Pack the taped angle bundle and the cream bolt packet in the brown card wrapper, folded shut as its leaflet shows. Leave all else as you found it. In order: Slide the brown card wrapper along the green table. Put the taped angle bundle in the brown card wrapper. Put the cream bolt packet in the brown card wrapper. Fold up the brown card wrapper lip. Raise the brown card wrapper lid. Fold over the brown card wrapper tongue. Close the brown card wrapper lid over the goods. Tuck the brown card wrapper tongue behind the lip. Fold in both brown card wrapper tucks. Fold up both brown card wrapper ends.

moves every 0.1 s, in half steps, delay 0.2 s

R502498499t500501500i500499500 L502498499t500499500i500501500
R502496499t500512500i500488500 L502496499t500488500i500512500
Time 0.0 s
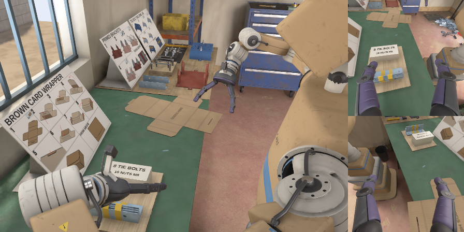C531 R541622478458563435416500554126t500426646i500574647e625582514 L479618373535556575593491464126t500575646i500426647e490587279

R501494497 L502494499
R502494496t500511500i500489500 Lt500489500i500511500
R503496498t500507499i500490499 Lt500493500i500511500
Rt500506500i500489500 Lt500494500i500511500
Rt500505500i500489500 Lt500495500i500511500
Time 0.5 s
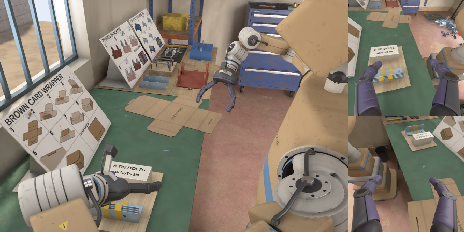C531 R541622478458563435416500554107t500437646i500562647e625582514 L479618373535556575593491464108t500563646i500438647e490587279

Rt500506500i500488500 Lt500494500i500511500
Rt500507500i500491500 Lt500493500i500511500
Rt500508500i500496500 L503496498t500493500i500511500
R502494496t500508500i500497500 L505494497t500492500i500511500
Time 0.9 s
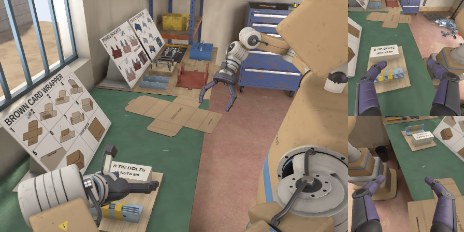C531 R541622478458563435416500554088t500444646i500549647e625582514 L479618373535556575593491464089t500556646i500450647e490587279

Rt500499500 Lt500492500i500512500
R503496498t500506500i500482498 Lt500492500i500511500
Rt500502500i500499500 Lt500492500i500505500
Rt500504500 Lt500492500i500505500
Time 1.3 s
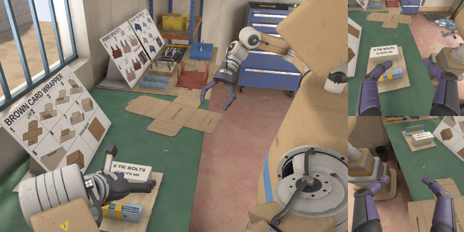C531 R541621478458563435416500554074t500453646i500544647e625582514 L479617373535556575593491464067t500546646i500463647e490587279

Rt500502500 Lt500489500
Lt500495499i500511498
Li500501500
R502496499 L502496499t500493499i500508498
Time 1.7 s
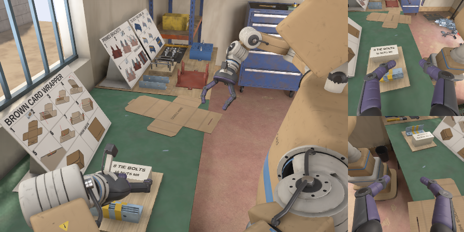C531 R541621478458563435416500554069t500455646i500541647e626581514 L479617373535556575593491464049t500536647i500470647e490587279

R502488499e493498500 L502488499t500496500i500496500e497498507
R501472497e490488499 L502472499e497490511
R502458496e490478499 L503458498i500495501e497478514
R503448498e487472498 L503448498e497470514
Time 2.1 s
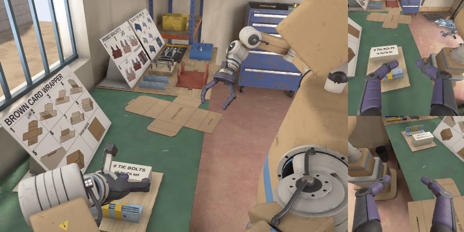C531 R541621478458563435416500554069t500457646i500543647e625581514 L479616373535556575593491464036t500529646i500476646e490587279

R502448499e487470498 L503448498e496466512
R502456499e490472499 L502458499e497468511
R501464497e490474499 L502464499e497470511
R502458499e490470499 L502456499e497466511
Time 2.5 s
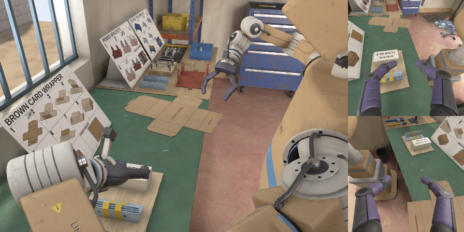C531 R542610478458563435416500554069t500457646i500543647e624575514 L479606373535556575593491464041t500529646i500471647e490580281

R502456499e492468498 L504456500e496466509
R502462496e492472498 L504462500e498470508
R502464496e490476499 L502464499e499472510
R502470499e492478498 L501470497e499474510
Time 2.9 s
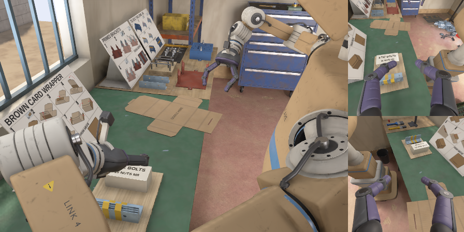C531 R541602478458563435416500554069t500457646i500543647e623568513 L479597373535556575593491464041t500529646i500471647e490573282

R502484499e492488498 Le501486509
hold
hold
hold
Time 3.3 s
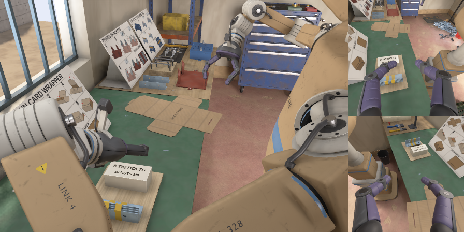C531 R541596478458563435416500554069t500457646i500543647e622563513 L479592373535556575593491464041t500529646i500471647e490569284

R503496498
hold
B501496501
L502496499 B502489504
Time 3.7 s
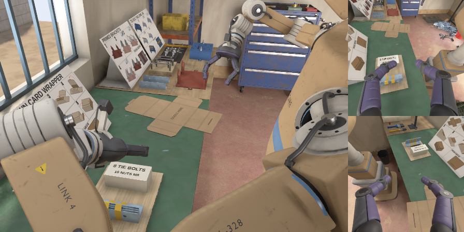C531 R541596478458563435416500554069t500457646i500543647e622564513 L479592373535556575593491464041t500529646i500471647e490569284

B503480508
L506496506 B504471511
B505463514
B507456516
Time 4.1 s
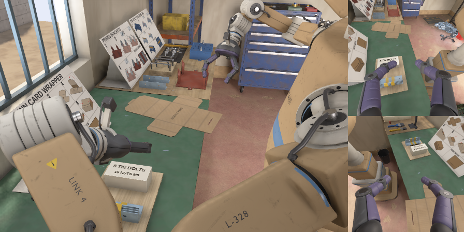C531 R541596483460563434415500552069t500457646i500543647e622564518 L481592377534556576593491465041t500529646i500471647e493569287

B508448519
B509442521
B510437523
B511436524
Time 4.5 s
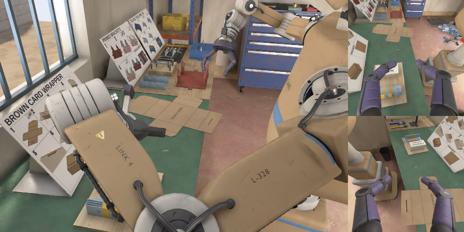C531 R542596500463563432412500548069t500457646i500543647e621564538 L487592391530556578595491470041t500529646i500471647e503569301

B511433525
B511431526
B511434524
B511433524
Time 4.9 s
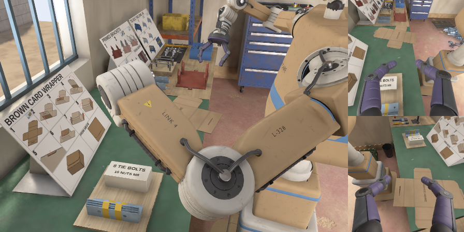C531 R541596522468563430409500542069t500457646i500543647e617564567 L494592409524556579597491477041t500529646i500471647e517569322

B510437523
B509442522
B508449519
B507455516
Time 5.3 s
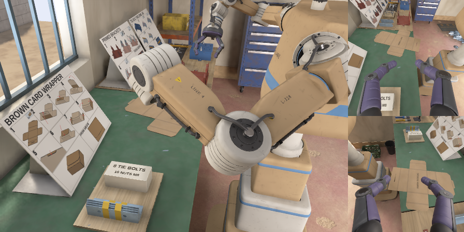C531 R539597549473563427406500534069t500457646i500543647e611564597 L501592433518556581598491485041t500529646i500471647e529569345

B506463514
B505471511
B503480507
B501488504
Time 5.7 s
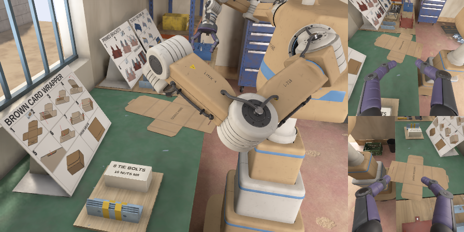C531 R536596564477563426404500529069t500457646i500543647e605564617 L504592446514556582599491490041t500529646i500471647e537569361

hold
hold
hold
hold
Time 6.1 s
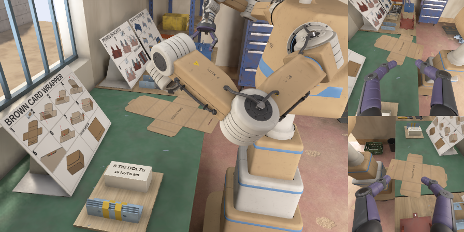C531 R536596568478563426404500529069t500457646i500543647e604564623 L504592449513556582599491491041t500529646i500471647e540569366

hold
hold
hold
hold
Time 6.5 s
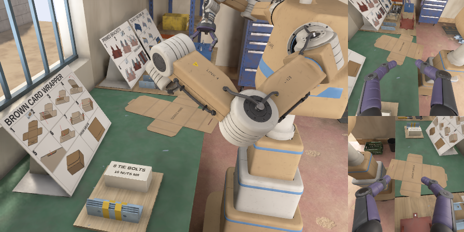C531 R536596567478563426404500529069t500457646i500543647e604564623 L504592449513556582599491490041t500529646i500471647e539569366

R500508492500506500500
R496520485500512500500
R494530479498518501500e524508504
R491536476499522502500
R490540472499524502500
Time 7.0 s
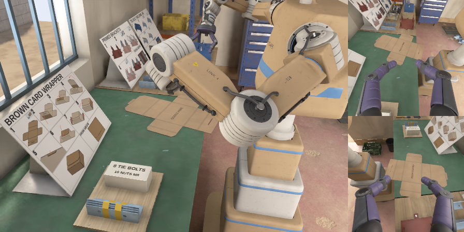C531 R535599566475563427405500533069t500457646i500543647e606565623 L504592449513556582599491490041t500529646i500471647e539569366

R489544468499526502500
R489544468497528503500
R489546470497528503500
R489546470499528502500
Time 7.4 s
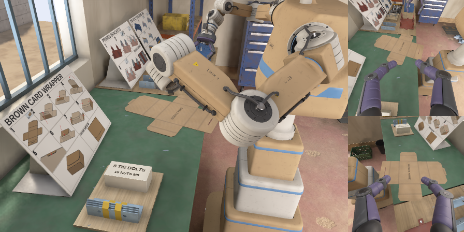C531 R532608560462562432412500548069t500457646i500543647e611567623 L504592449513556582599491490041t500529646i500471647e539569366

R487544468499528502500
R487546468499528502500
R489548468499528502500
R489546468499528502500
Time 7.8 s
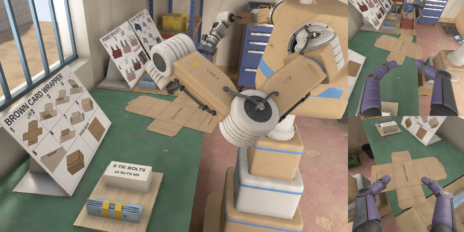C531 R529617554450561439423500563069t500457646i500543647e613574621 L504592449513556582599491490041t500529646i500471647e539569366

R489546468499528502500
R486546467499528502500
R486548467501528502500
R487546468501528502500
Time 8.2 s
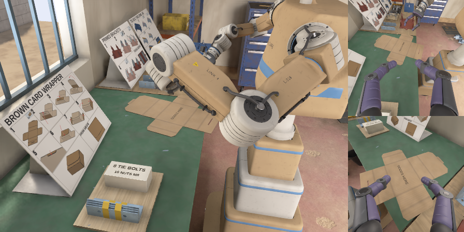C531 R525628548438560449437500578069t500457646i500543647e613586617 L504592449513556582599491490041t500529646i500471647e539569366

R489546468501526502500
R489544468499526502500
R490540472499524502500e516564431
R491534477501520502500e511550438
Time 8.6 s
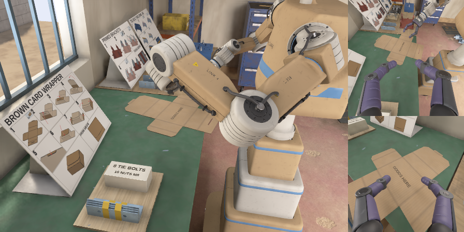C531 R521640540427559464456500590069t500457646i500543647e614601606 L504592449513556582599491490041t500529646i500471647e539569366

R495526483502516501500e510538447
R498512492e506522469
R501502498501504502500e501508489
Re499502496
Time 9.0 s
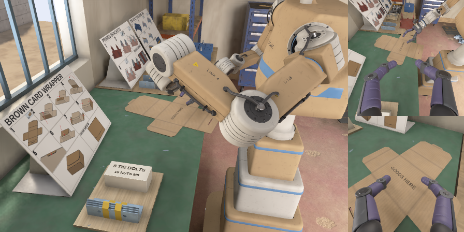C531 R518647536423558474469501595069t500457646i500543647e616612593 L504592449513556582599491490041t500529646i500471647e539568366

hold
hold
L501500502
L497504505502496501500
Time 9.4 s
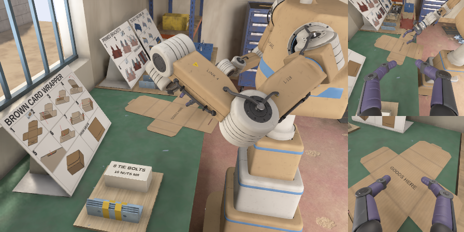C531 R518648535422558477472500596069t500457646i500543647e617613592 L504592449513556582599491490041t500529646i500471647e539569366

L490508507503492503500e505520503
L483514507506488505500e509532504
L475520507508482506500e515540502
L470524503508476506500e523544500
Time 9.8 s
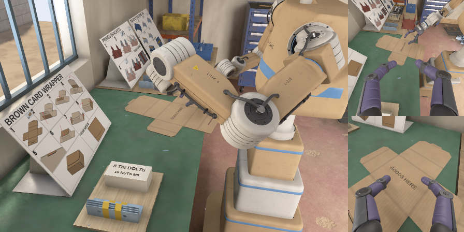C531 R518648535422558477472500596069t500457646i500543647e617613591 L503593449510555583599492493041t500529646i500471647e540571366

L463528496510470505500e530550497
L457534487510464505500e538554495
L451538475509458504500e546556495
L450542456507452502500e557556494
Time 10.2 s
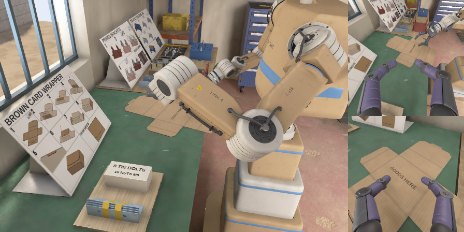C531 R518648535422558477472500596069t500457646i500543647e617613591 L496598450497550586600495507041t500529646i500471647e545580366

L453548437504446501500e566554491
L457550417504442499500e573548492
L464556396501438496500e578542490
L476556382496438495500e578534490
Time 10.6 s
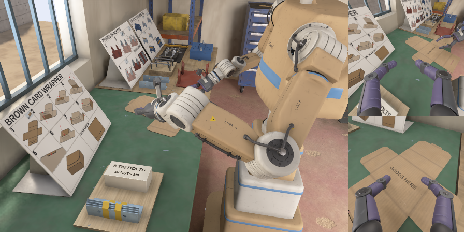C531 R518648535422558477472500596069t500457646i500543647e617613592 L484607443468545584593495538041t500529646i500471647e556592364

L487556368492438494500e581526491
L500550363490440493500
L513544365490446493500
L522536375490452493500
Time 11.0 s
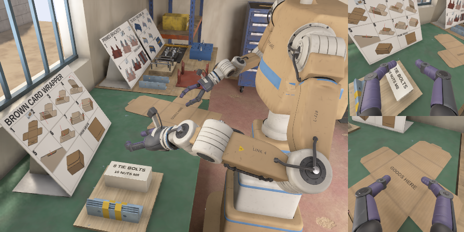C531 R518648535422558477471500596069t500457646i500543647e617613592 L476620419437547562567493574041t500529646i500471647e574599361

L527526390490458493500
L527518411490466495500e542498494
L522512433491474496500e532496495
L516504460493484498500e520498496
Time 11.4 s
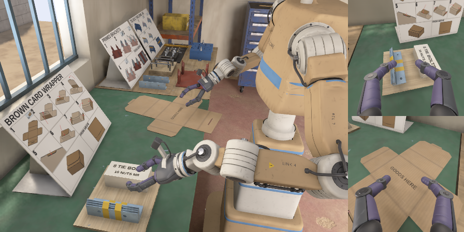C531 R518648535422558477472500596069t500457646i500543647e617613591 L479630387421555528531496595041t500529646i500471647e588600360

L508498483e508500500
Le502500501
hold
hold
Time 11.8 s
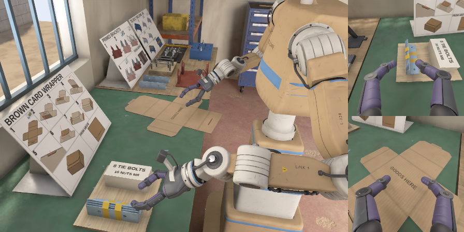C531 R518648535422558477472500596069t500457646i500543647e617613592 L482632376420557516519500598041t500529646i500471647e593599359

hold
hold
L501496504
L502494506
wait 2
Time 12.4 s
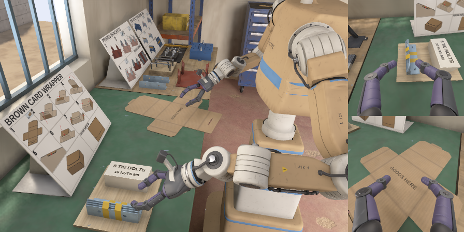C531 R518648535422558477472500596069t500457646i500543647e617613591 L481632376420558516519500598041t500529646i500471647e592599359

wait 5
R500500500
R491506496
R477516494
R464524492
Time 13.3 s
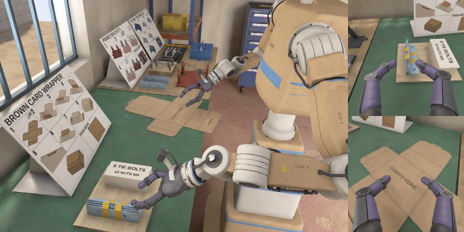C531 R518648535422558477472500596069t500457646i500543647e617613591 L481632376420558516519500598041t500529646i500471647e592599359

R459530489
R468530490
R477528494500502500500
R487524498
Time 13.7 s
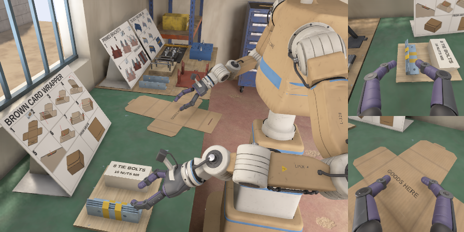C531 R511653533421557477472500596069t500457646i500543647e611616586 L481632376420558516519500598041t500529646i500471647e592599359

R494520500
R496518501
R498516499
R500516500
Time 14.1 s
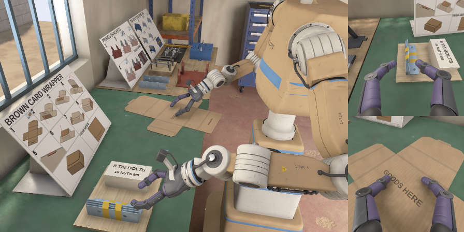C531 R506660532421558477472500596069t500457646i500543647e608617583 L481632376420558516519500598041t500529646i500471647e592599359

Rt500499500
hold
hold
R506514484501494498500
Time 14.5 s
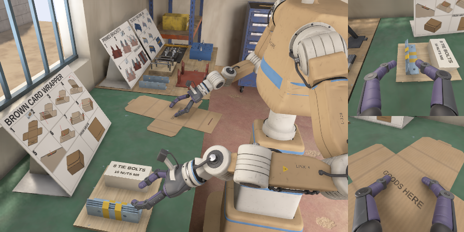C531 R506660531421556477472500596069t500457646i500544646e608617582 L482632376420557516519500598041t500529646i500471647e592599359

R511514466501490498500t500498500i500499501
R515514450501486496500e488504489
R519514444501484496500t500493501i500494501
R523514441501482498500t500492501i500490500
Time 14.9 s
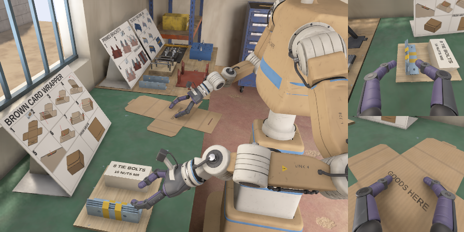C531 R506660527421556474468500595071t500461645i500549646e608618581 L481632377420558516519500598041t500529646i500471647e592599359

R525514441501482498500t500499500i500492500
R525514441501482496500t500505500i500485500
R525514441501482496500t500507500i500483499
R525514441501482496500t500501501i500486500
